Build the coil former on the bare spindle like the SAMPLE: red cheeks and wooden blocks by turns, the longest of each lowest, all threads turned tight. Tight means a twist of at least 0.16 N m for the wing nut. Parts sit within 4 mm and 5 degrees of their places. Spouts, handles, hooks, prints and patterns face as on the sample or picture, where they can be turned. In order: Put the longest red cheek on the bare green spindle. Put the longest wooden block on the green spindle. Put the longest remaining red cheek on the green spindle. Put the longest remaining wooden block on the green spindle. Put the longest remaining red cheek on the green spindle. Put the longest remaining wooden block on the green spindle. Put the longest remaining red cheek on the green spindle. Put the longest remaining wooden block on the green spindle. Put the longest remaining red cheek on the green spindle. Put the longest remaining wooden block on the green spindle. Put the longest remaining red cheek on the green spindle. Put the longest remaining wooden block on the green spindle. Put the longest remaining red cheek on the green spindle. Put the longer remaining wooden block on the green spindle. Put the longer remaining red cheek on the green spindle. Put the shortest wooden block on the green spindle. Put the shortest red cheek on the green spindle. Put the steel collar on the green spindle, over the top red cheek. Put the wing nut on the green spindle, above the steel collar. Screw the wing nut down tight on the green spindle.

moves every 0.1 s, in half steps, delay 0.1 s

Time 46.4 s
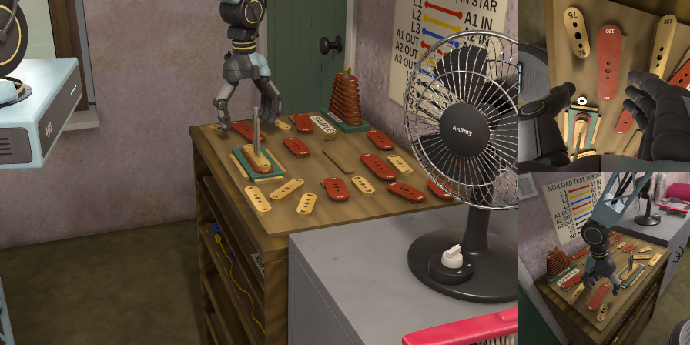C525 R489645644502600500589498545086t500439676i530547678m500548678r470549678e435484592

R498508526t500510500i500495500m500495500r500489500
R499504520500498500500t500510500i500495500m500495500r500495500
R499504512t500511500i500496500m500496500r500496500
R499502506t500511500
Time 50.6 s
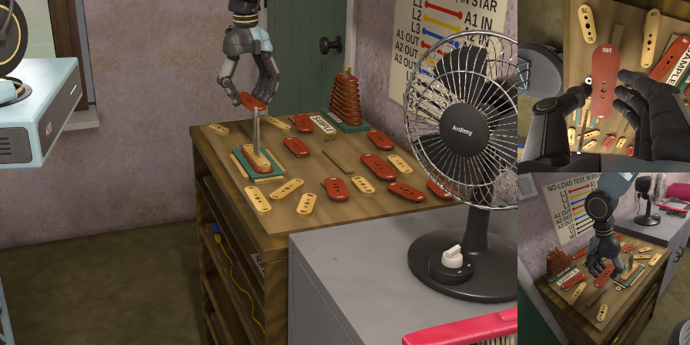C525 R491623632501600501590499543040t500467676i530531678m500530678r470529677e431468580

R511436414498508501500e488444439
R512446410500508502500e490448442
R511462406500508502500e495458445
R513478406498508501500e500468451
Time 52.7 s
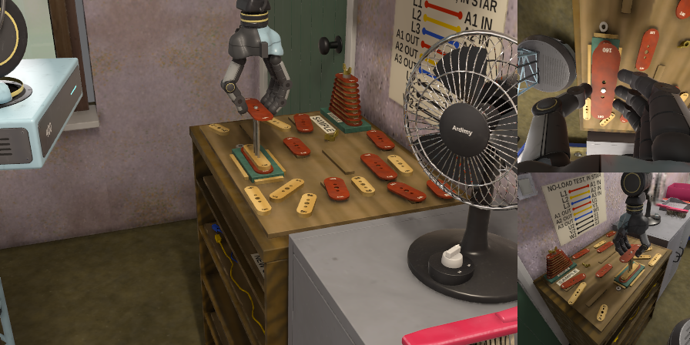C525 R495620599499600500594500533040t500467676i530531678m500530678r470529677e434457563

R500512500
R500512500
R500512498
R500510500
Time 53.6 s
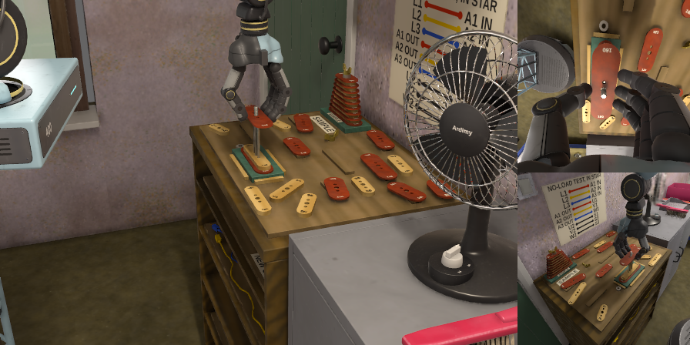C525 R494623599500600501594500533040t500467676i530531678m500530678r470529677e436460565

R500522500
R500542500
R500560500
R500572498
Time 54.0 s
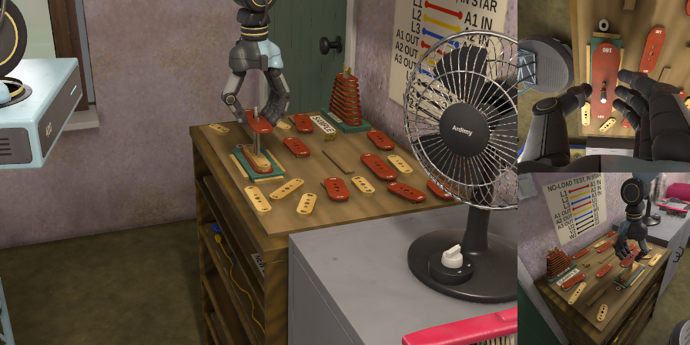C525 R494628599499600500594500533040t500467676i530531678m500530678r470529677e439462566

R500574498
R500564500
R500550500
R500532500
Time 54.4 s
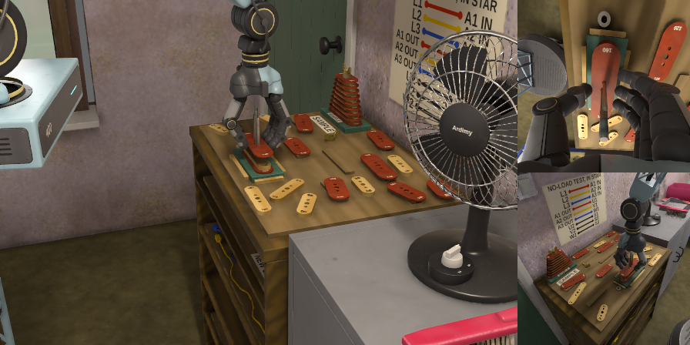C525 R494644599499600500594501533040t500467676i530531678m500530678r470529677e448472572

R500520498
hold
R500502500
hold
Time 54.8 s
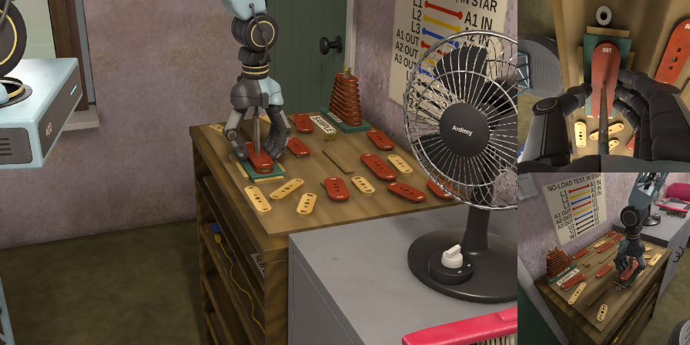C525 R495647599499600501594500533040t500467676i530531678m500530678r470529677e449474573

hold
Ri500498500m500495499r500497500
Rt500498502i500510503m500504502r500511504
Rt500476507i500543503m500522505r500542504
Rt500453504i500568495m500545504r500576491
Rt500449500i500570483m500551499r500579477
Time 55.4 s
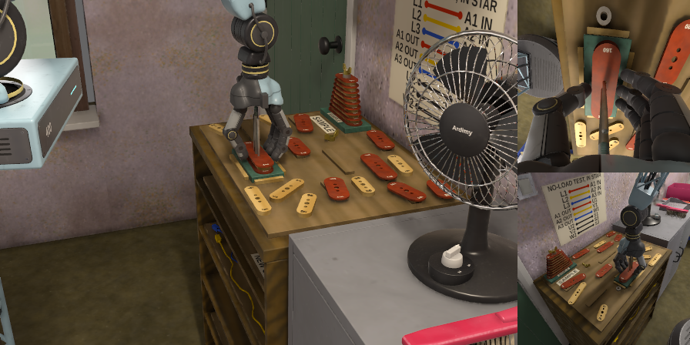C525 R494647599499600501594500533050t500463678i530545682m500536680r470543682e449474573

Rt500462495i500546481m500535496
Rt500478494i500520488m500520495
Rt500491496i500515489r500509493
Rt500494497r500505496
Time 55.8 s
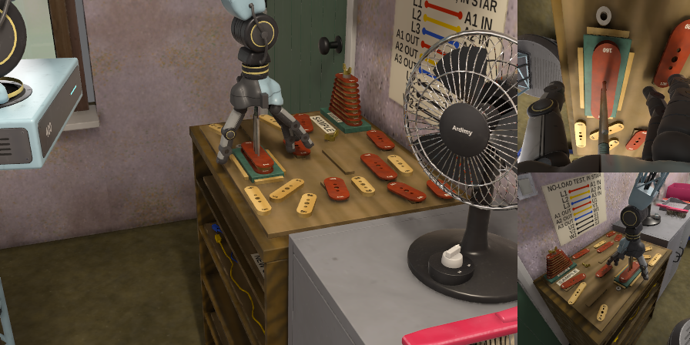C525 R495647599499600501594500533152t500412678i530614665m500587679r470621660e449474573

Ri500508493
R500496500i500504497
R500490500
R501484504
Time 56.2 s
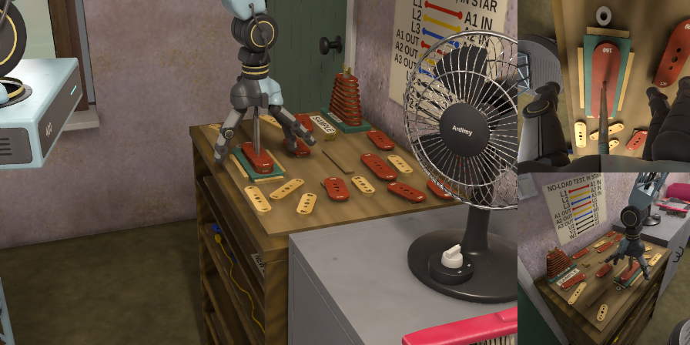C525 R495647599499600501594500533152t500409676i530624658m500590678r470624657e449474573

R502478509t500499500
R505474520500498500500
R505472530500496500500t500503501m500499500
R506476543500494498500t500507501m500495500
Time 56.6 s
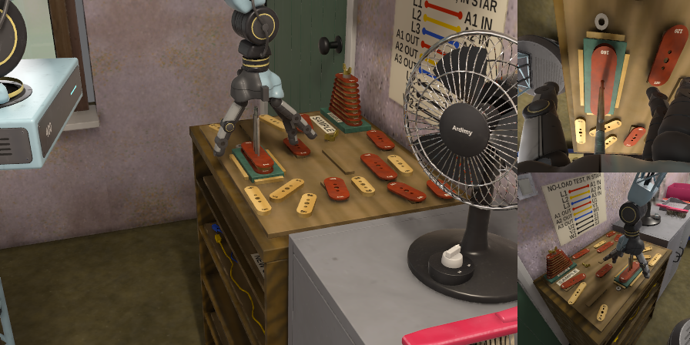C525 R495642602499600501594500534152t500407676i530625657m500590678r470624657e446472573

R509478554500494498500t500510500m500492500
R510486558500494498500t500510499m500490499
R512492561500494498500t500509499m500490499e483514529
R512498561501494496500t500508500m500490500e486520532
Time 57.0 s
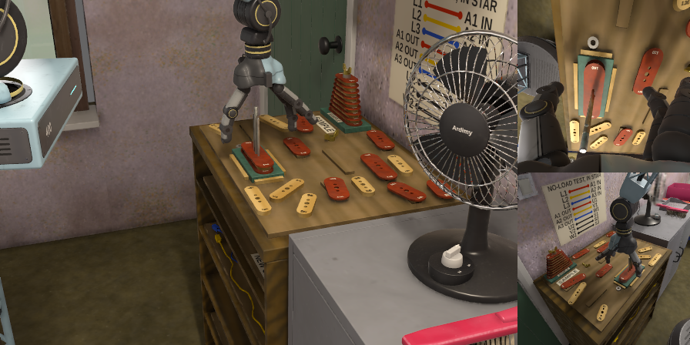C525 R497639611500600501593499537141t500417676i530625657m500581679r470624657e443472576

R511502563501494496500t500507500m500490500e490522531
R510506560502494499500t500507500m500490500e495524528
R510510560502494499500t500506500m500489500e497528528
R512510561503492497500t500507500m500489500
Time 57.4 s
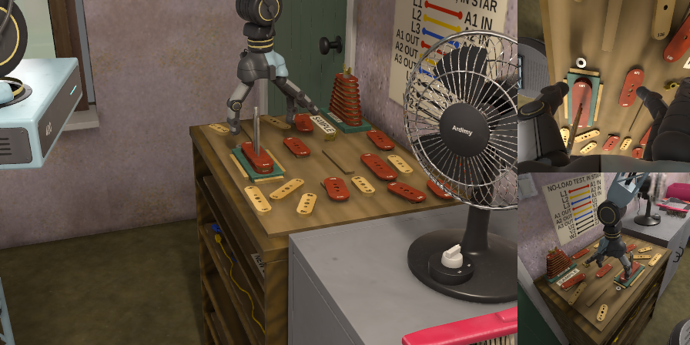C525 R499639626502600502591498542117t500427676i530625657m500567678r470624657e441478583

R512512561501492496500t500507500m500488500
R512514561501494496500t500508500m500488500
R510516560500494498500t500508500m500488500
R510516558502494499500t500509499m500489495
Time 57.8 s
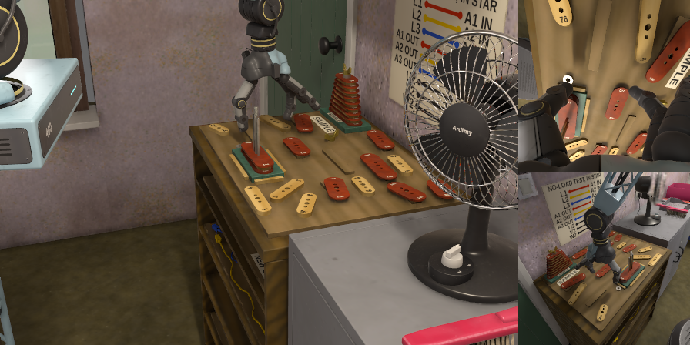C525 R502642638504600502589496546095t500435676i530625657m500553678r470624657e441485590

R512516559503494497500t500509500m500489490
R512514561503494497500t500509500m500489486
R510516560503494497500t500509500m500490487
R510516558503494497500t500509498m500490491
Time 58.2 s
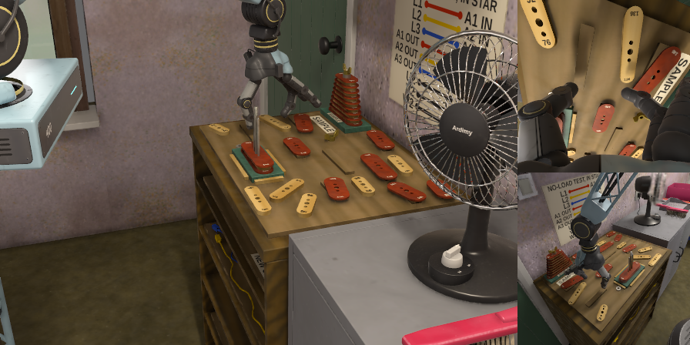C525 R504645651505600503586494550070t500444676i530625657m500537666r470624657e441493595

R511516554502494499500t500510493m500497496
R508512551500494498500t500511489m500498499
R507512545500494498500t500511485m500497500
R505510536502496499500t500510487
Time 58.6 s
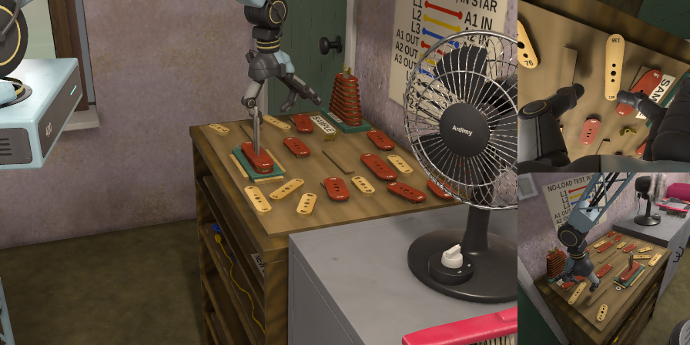C525 R506648660506600504585493553053t500456670i530625657m500531660r470624657e442499598

R505506528502498499500t500510492
R504504517502498499500t500502502i500499501m500496499r500499501
R501502511t500504503i500497503m500487495r500495505
R501500504t500496500i500500499m500501500r500501500
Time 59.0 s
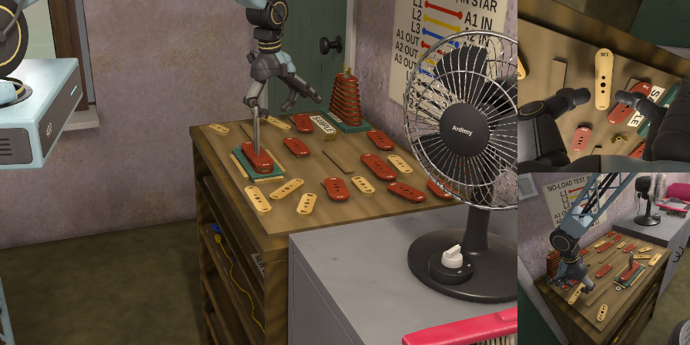C525 R507650667506600504583492555038t500467658i530625657m500528660r470624657e442504601

Rt500500497i500501499m500504501
R500500500t500503497i500502498m500506502
Rt500504499m500503501
Rt500503500
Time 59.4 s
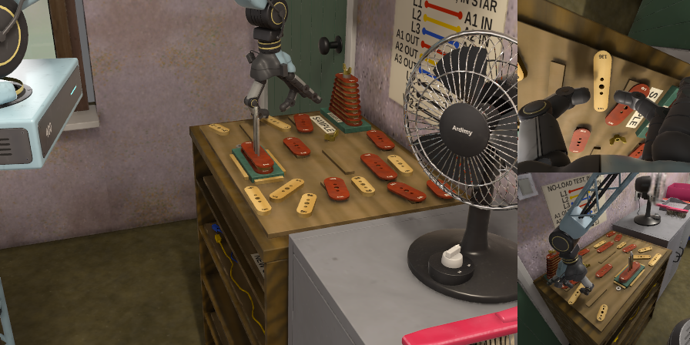C525 R507650667507600505583492555037t500467658i530625657m500527659r470624658e442504601

R500508498
R500518500
R500526500
R500528500
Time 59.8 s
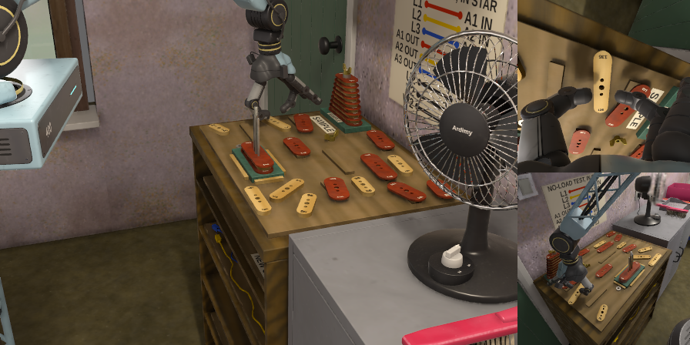C525 R507653667507600505583492555036t500469658i530625657m500528660r470624658e443506601

R499522498
R500514498
hold
hold
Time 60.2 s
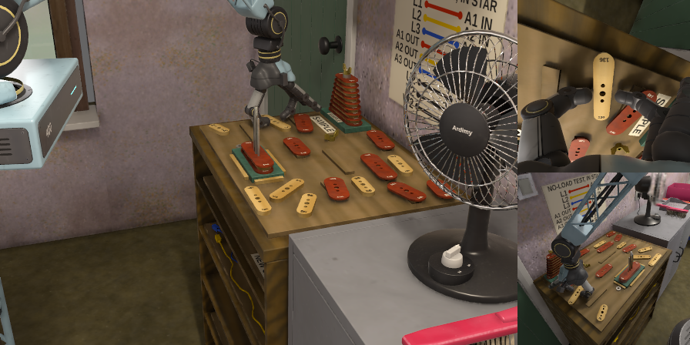C525 R507657667507600505583492555036t500469658i530625657m500528660r470624658e443508602

Rt500501500m500499500
Rt500505500m500495500
Rt500508500m500492500
Rt500511500m500489500
Rt500500499i500499501m500498499r500500499
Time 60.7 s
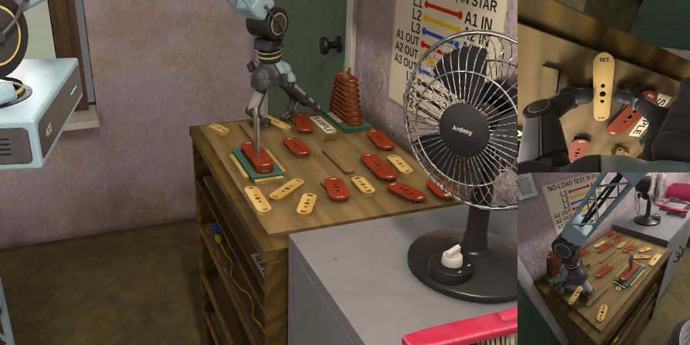C525 R507657667507600505583492555028t500473658i530625657m500524660r470624658e444509602

R498500500t500500498i500493506m500497497r500496503
Rm500497497r500493506
Rt500503499i500492506m500496499r500494505
Ri500492506r500496503
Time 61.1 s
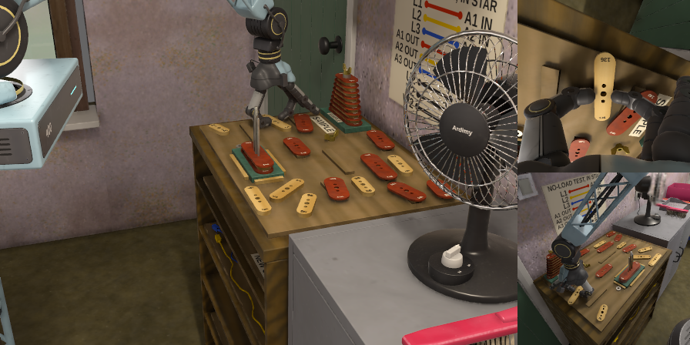C525 R507657667507600505583492555024t500474657i530619662m500522659r470616665e443509602

Ri500492506r500497502
Ri500492505m500496499r500497502
R500498500t500503499i500492505r500497502
R500490500i500493504r500496502
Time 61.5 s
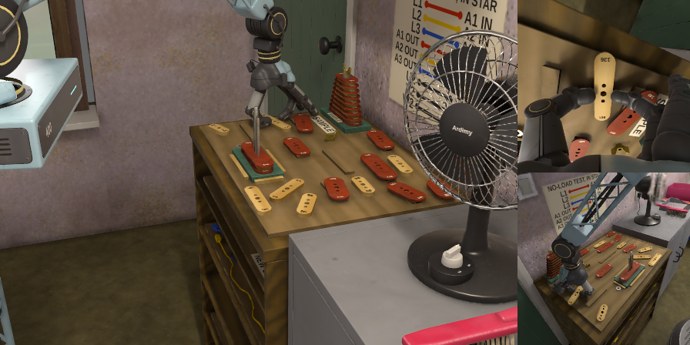C525 R507657667507600505583492555024t500475658i530609669m500522659r470612668e443508602

R500476498i500492504r500496502
R499450487t500503499m500495498r500496502
R497430472500502500500r500494503
R492418451500506500500
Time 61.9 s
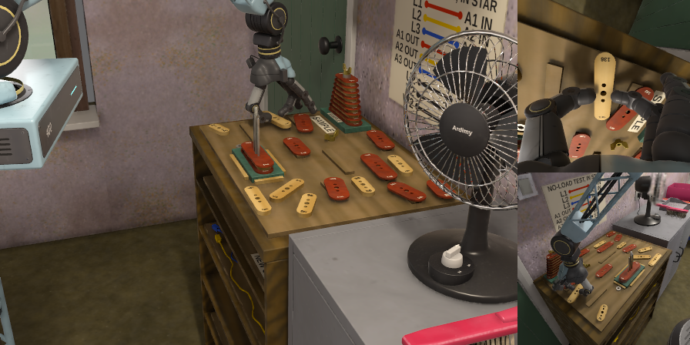C525 R507652667507600505583492555023t500475658i530601673m500521660r470607670e443505601

R488418433498508500500r500494503e472414464
R485422422498510500500e469412459
R484428418500510502500e472416454
R485432412500512502500e476420449
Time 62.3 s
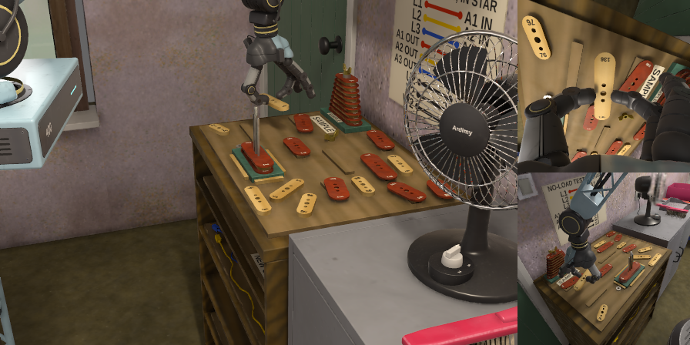C525 R505636654508600505586491551023t500475658i530600673m500521660r470601673e437487593

R484436407498512501500
R482438407498512501500
R482442407498510501500
R483448403498512501500
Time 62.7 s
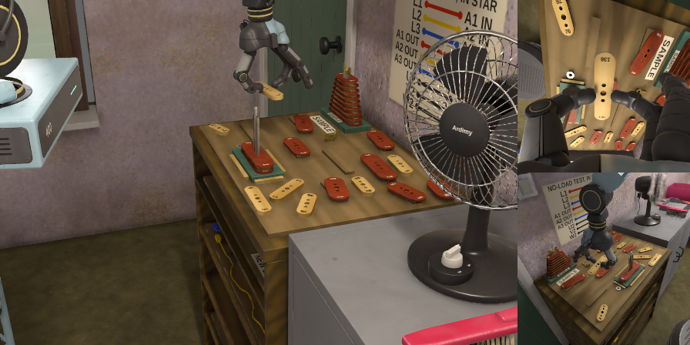C525 R501621634508600504590491543023t500475658i530600673m500521660r470600674e431467578

R482456399498512501500
R483470397498512501500
R485484397498512501500
R484506407500512502500
